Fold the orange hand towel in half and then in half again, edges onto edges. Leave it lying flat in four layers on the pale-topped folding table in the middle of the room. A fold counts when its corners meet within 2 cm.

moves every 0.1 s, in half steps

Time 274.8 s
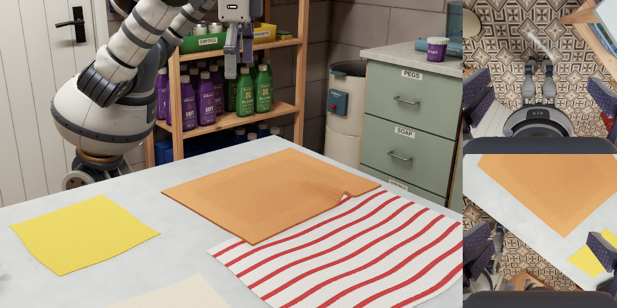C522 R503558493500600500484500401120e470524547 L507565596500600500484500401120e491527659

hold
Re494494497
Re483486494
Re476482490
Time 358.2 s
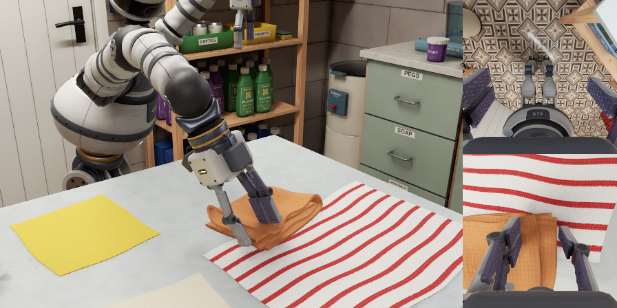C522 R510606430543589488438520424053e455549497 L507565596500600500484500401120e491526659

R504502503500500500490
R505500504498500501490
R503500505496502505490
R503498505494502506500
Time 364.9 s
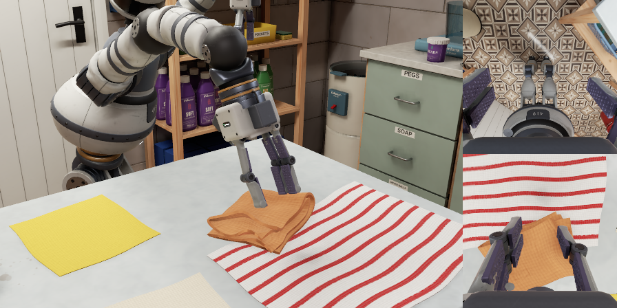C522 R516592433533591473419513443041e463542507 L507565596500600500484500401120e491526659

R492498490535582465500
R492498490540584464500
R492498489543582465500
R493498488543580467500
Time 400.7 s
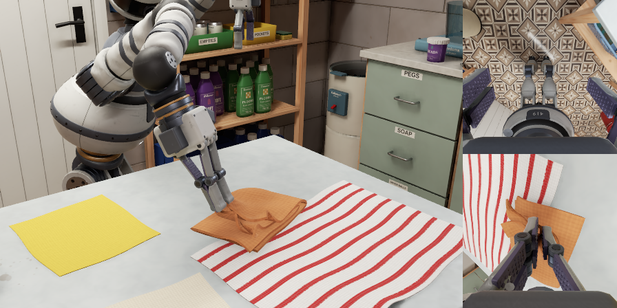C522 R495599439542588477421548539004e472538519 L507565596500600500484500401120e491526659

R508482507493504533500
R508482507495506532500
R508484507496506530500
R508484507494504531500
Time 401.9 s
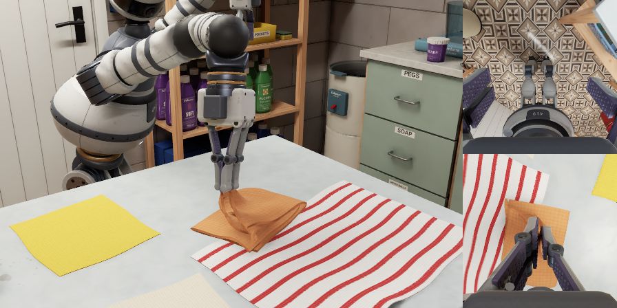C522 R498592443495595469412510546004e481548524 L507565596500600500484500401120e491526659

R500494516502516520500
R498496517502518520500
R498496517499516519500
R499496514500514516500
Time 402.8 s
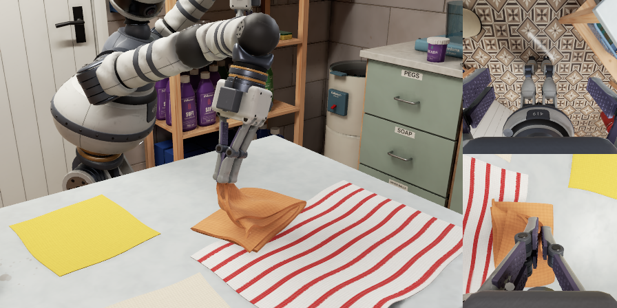C522 R498590447476593472419497559004e483553522 L507565596500600500484500401120e491526659

R501502493499500503500
R502504487498500505500
R501508486496500505500
R499510487495500503500
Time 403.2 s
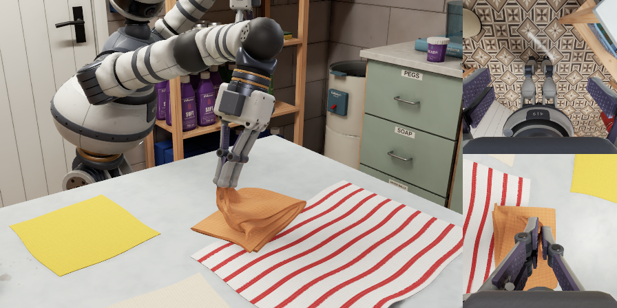C522 R498592445473591470419495559004e482554519 L507565596500600500484500401120e491526659

R501510490495500503500
R501510493
R500506496496500502500
hold
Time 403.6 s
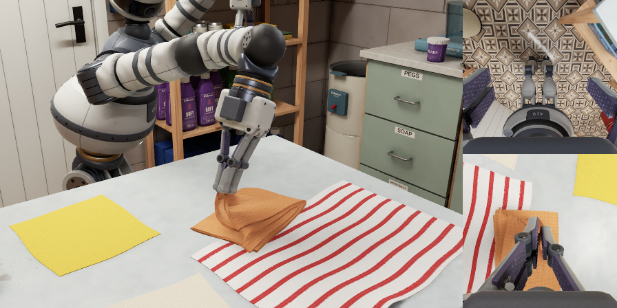C522 R498593443472590468419496559004e482556519 L507565596500600500484500401120e491526659

hold
hold
R498508496
R499514494499498498500e506510503
R498516492e507516505
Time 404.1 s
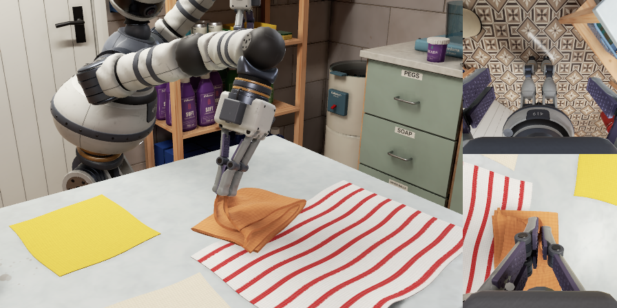C522 R498595443472590467419496558004e483557520 L507565596500600500484500401120e491526659

R501514493496498497500e509508504
R502512492496498497500
R503512494496498497500
hold
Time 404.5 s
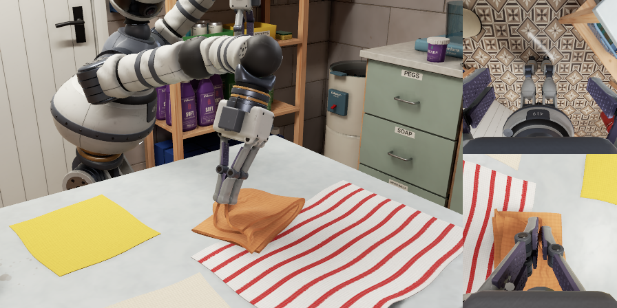C522 R498597441474590465418498557004e484558521 L507565596500600500484500401120e491526659

R504502498499500498500
hold
R500500500
hold
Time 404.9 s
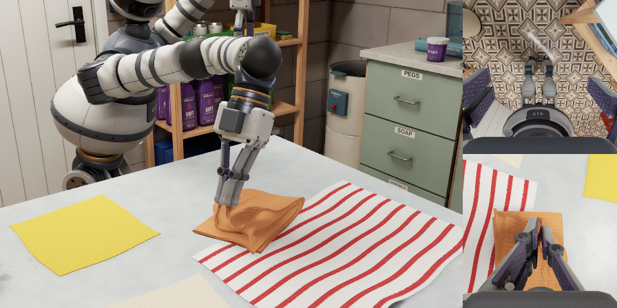C522 R498598441475590464418500557004e484558521 L507565596500600500484500401120e491526659

hold
hold
hold
R500488504502500499500
R501476511
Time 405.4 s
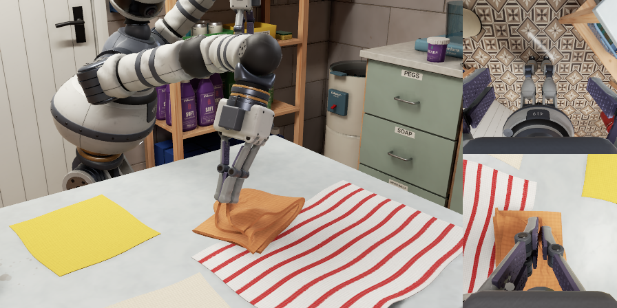C522 R498596441475590465418500557004e484558521 L507565596500600500484500401120e491526659

R500474516503500501500
R499478519505502502500
R497480520505502502500
R495482521505502502500
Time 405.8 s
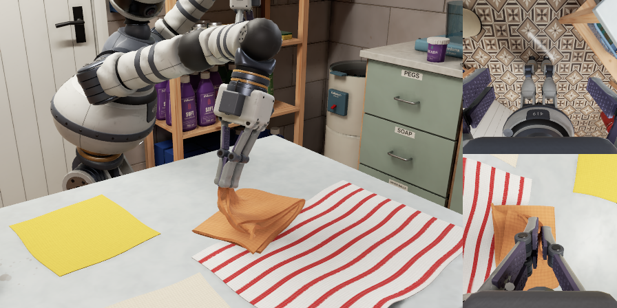C522 R498591446475591468418498557004e484555523 L507565596500600500484500401120e491526659

R495484521505502502500
R497486520505500502500
R498492513504500503500
hold
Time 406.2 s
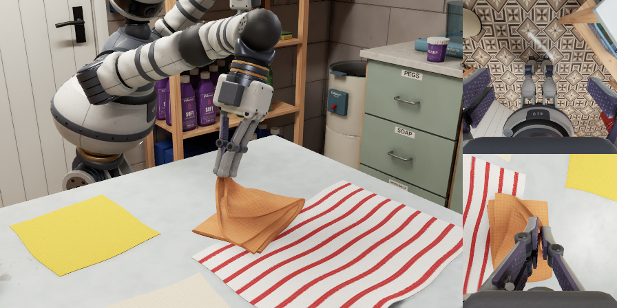C522 R498589449474592470418495558004e484552525 L507565596500600500484500401120e491526659

hold
hold
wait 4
R504492498498498501500
R510486497496496502500
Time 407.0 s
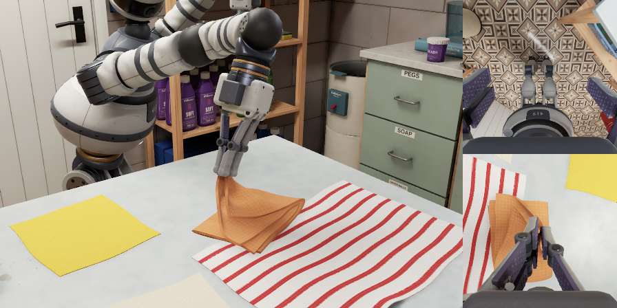C522 R498588449473591470418495557004e484552524 L507565596500600500484500401120e491526659

R511488492496496500500
R511496487496496500500
R509500491
hold
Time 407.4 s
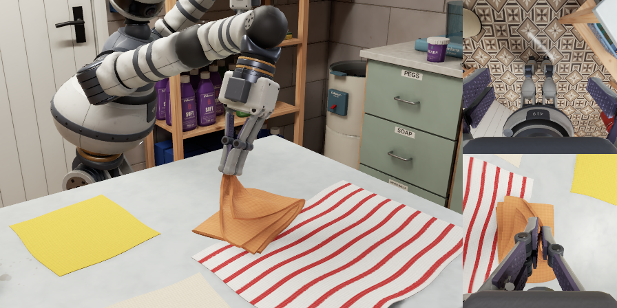C522 R500587447474591467417496555004e483553522 L507565596500600500484500401120e491526659

hold
hold
R495508496
R492514493
R491518491499502503500
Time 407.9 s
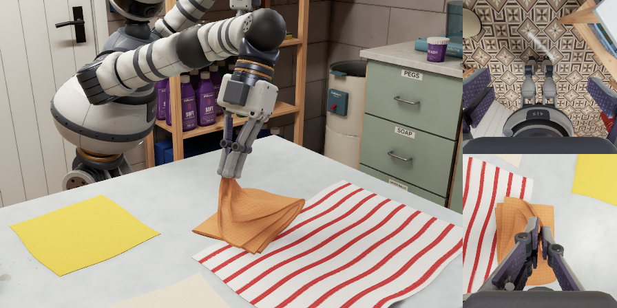C522 R499588446474591467417496555004e483553522 L507565596500600500484500401120e491526659

R492518490
R495518491
R496514493498500501500
R496514493
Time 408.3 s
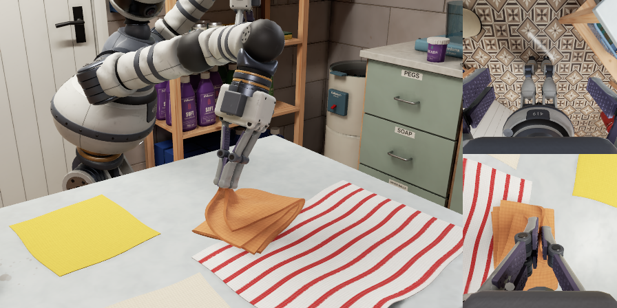C522 R498592444472590466417496556004e483555522 L507565596500600500484500401120e491526659

R497512495
R498508496
hold
hold
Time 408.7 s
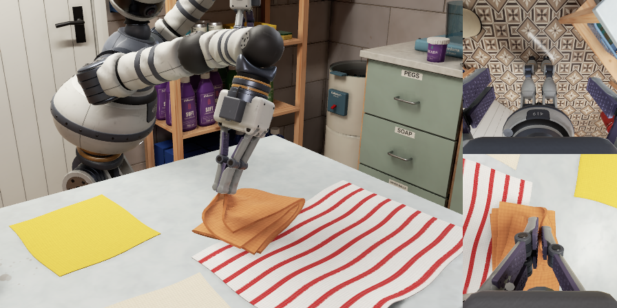C522 R498594443472590466417496556004e484556522 L507565596500600500484500401120e491526659

R504494500498500501500
R509490500496498500500
R511494496496496500500
R512500493496494500500
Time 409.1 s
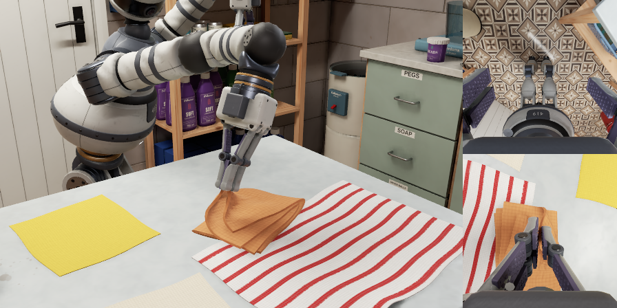C522 R499592443473589464417497555004e484556522 L507565596500600500484500401120e491526659

R511504492496494500500
R511506492496496500500
hold
hold
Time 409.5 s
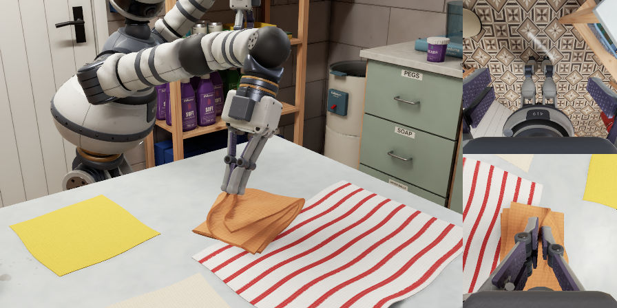C522 R501593442473588461415498553004e484557522 L507565596500600500484500401120e491526659

hold
hold
R503492505499496498500
R505482509e504494516
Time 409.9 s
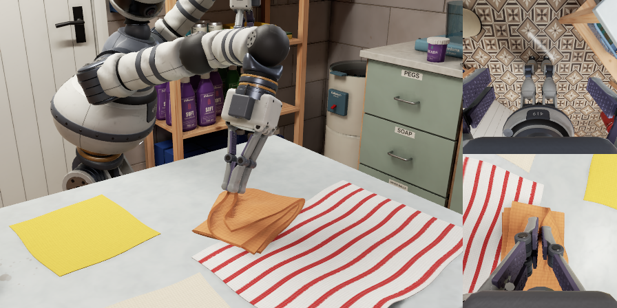C522 R502592442475588460414499551004e484556523 L507565596500600500484500401120e491526659

R507480512499494498500e506496519
R510484510498492496500
R513490502496492497500
R516498496496494497500
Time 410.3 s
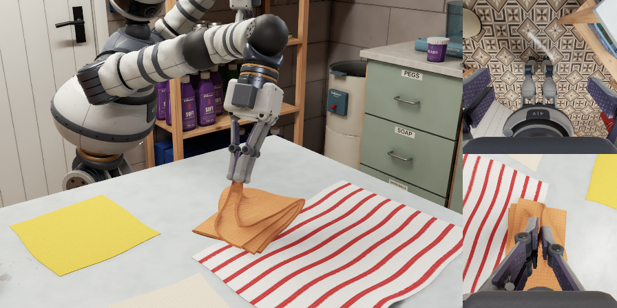C522 R503589444478588457412501547004e486555526 L507565596500600500484500401120e491526659

R518502492495494498500
R517502493495494498500
R510500497
hold
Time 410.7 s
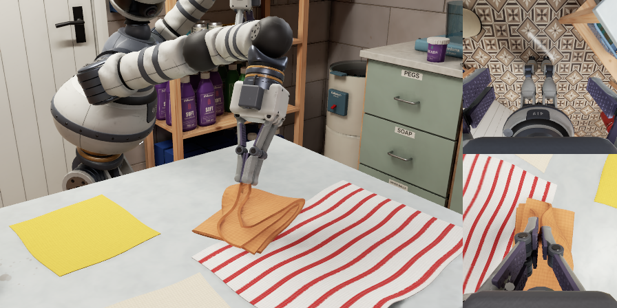C522 R507589442480587454410503544004e486555526 L507565596500600500484500401120e491526659

hold
hold
R502488512490498499500
R505476525480496497500
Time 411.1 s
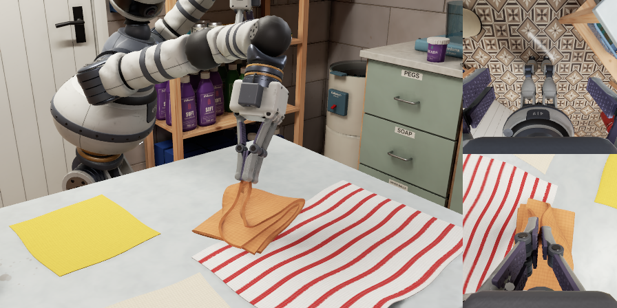C522 R507588444482585450410506543004e487555529 L507565596500600500484500401120e491526659

R505468534475496496500
R505468534475496496500
R503470530477496495500
R503470530477498496500
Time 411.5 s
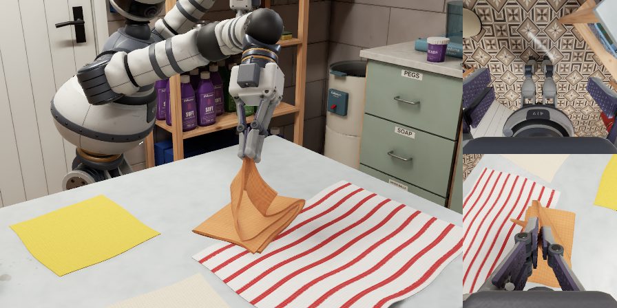C522 R508582450487576436409516538004e492555548 L507565596500600500484500401120e491526659

R505472529479498495500
R506474528479498495500
R506476527481498494500
R505480525484498495500
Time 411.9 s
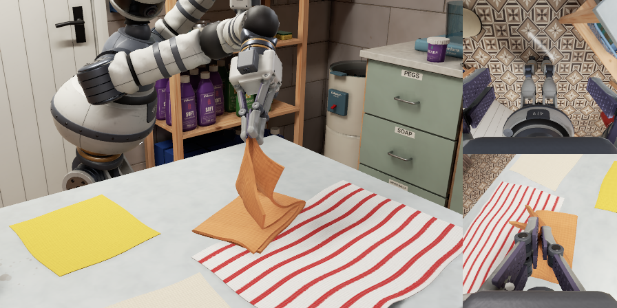C522 R509576456491566425409525533004e493556560 L507565596500600500484500401120e491526659

R501488515490498499500
hold
hold
hold
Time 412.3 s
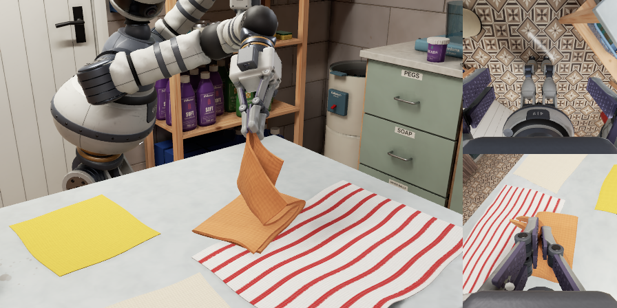C522 R509574458491562422409527532004e493557564 L507565596500600500484500401120e491526659

hold
hold
hold
hold
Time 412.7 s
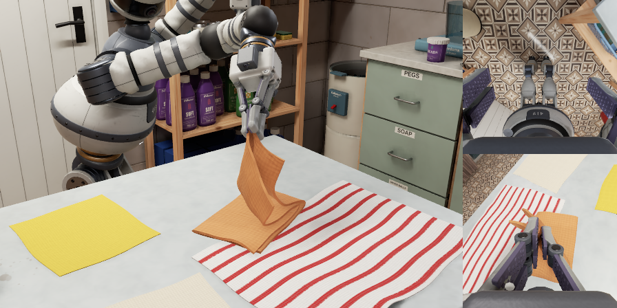C522 R509574458491562422409527532004e493557564 L507565596500600500484500401120e491526659

hold
hold
hold
hold
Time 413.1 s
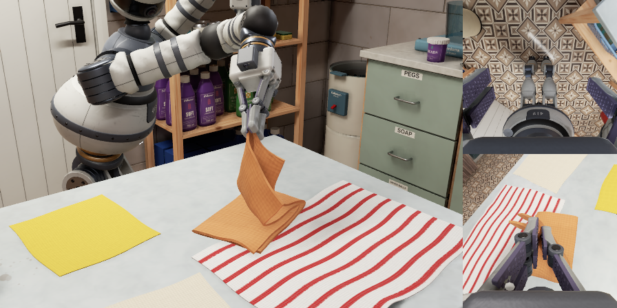C522 R509574458491562422409527532004e493557564 L507565596500600500484500401120e491526659

hold
hold
hold
hold
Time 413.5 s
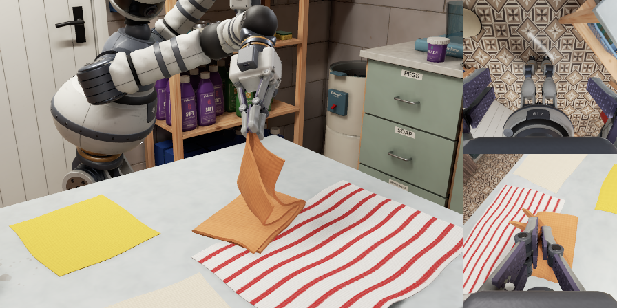C522 R509574458491562422409527532004e493557564 L507565596500600500484500401120e491526659

hold
hold
hold
hold
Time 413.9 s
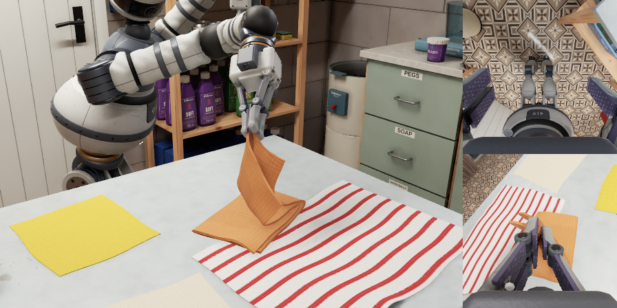C522 R509574458491562422409527532004e493557564 L507565596500600500484500401120e491526659

hold
hold
hold
hold
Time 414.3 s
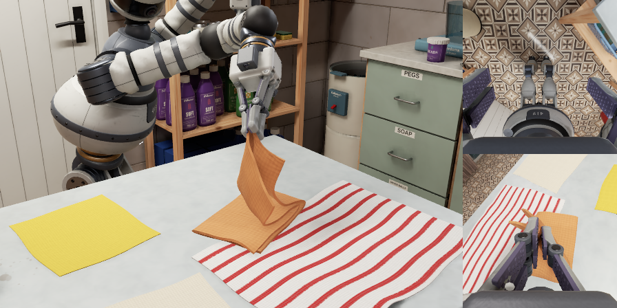C522 R509574458491562422409527532004e493557564 L507565596500600500484500401120e491526659

Re504510498
Re510528492
Re515548485
Re514556481
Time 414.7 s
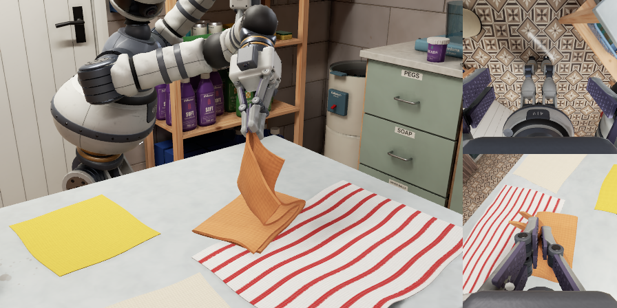C522 R509574458491563422409527532004e494563562 L507565596500600500484500401120e491526659

Re513558477
Re510558472
Re508560464
R498498501499500498500e503552469
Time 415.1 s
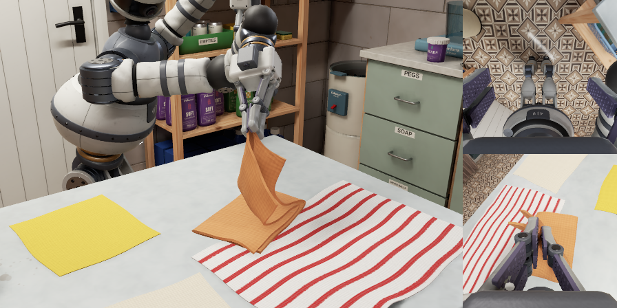C522 R509574458491562422409527532004e496575556 L507565596500600500484500401120e491526659

R490494510495498496500e501536497
R481488520491496491500e498522526
R479486525488496491500
R479488525489498492500
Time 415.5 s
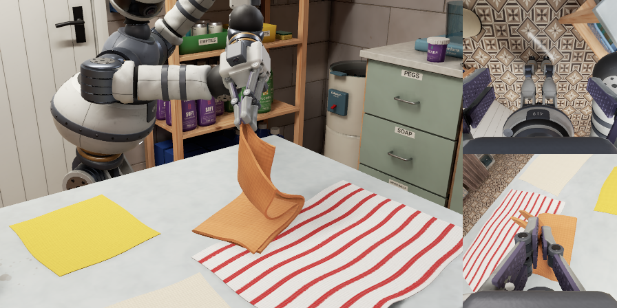C522 R506572462498557418410535527004e496581560 L507565596500600500484500401120e491526659

R479490523490498494500
R481488520491498496500
R489492513
R497500504499500498500
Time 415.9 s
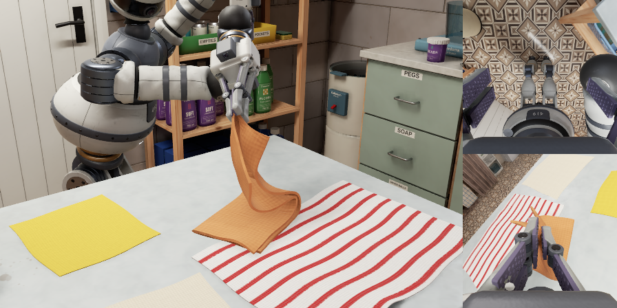C522 R503570466500553415411538524004e496583566 L507565596500600500484500401120e491526659

hold
hold
hold
hold
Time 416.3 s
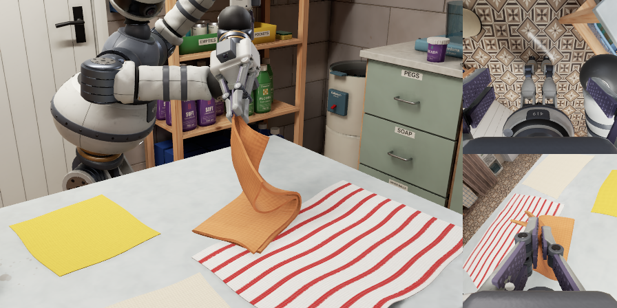C522 R503570466500553415411539524004e496583566 L507565596500600500484500401120e491526659

hold
hold
hold
hold
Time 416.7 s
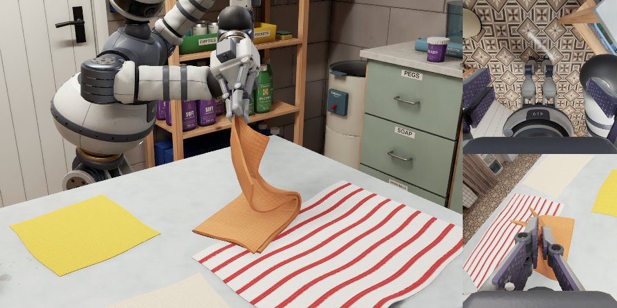C522 R503570466500553415411539524004e496583566 L507565596500600500484500401120e491526659

hold
hold
hold
hold
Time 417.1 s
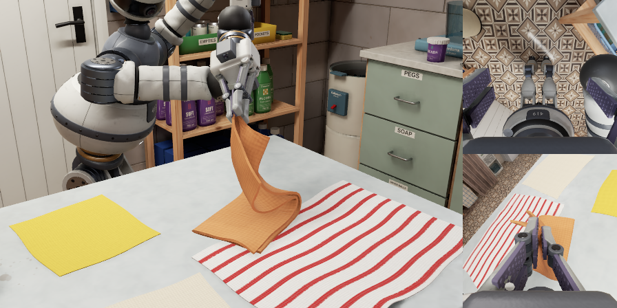C522 R503570466500553415411539524004e496583566 L507565596500600500484500401120e491526659

hold
hold
hold
hold
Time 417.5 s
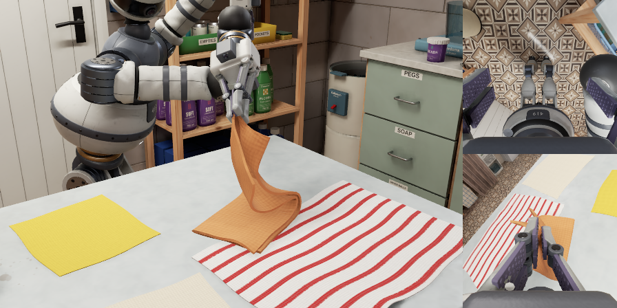C522 R503570466500553415411539524004e496583566 L507565596500600500484500401120e491526659

R511496512496502502500
R520492523496504505500
R524490528497504506500
R523492526497502506500e498508508
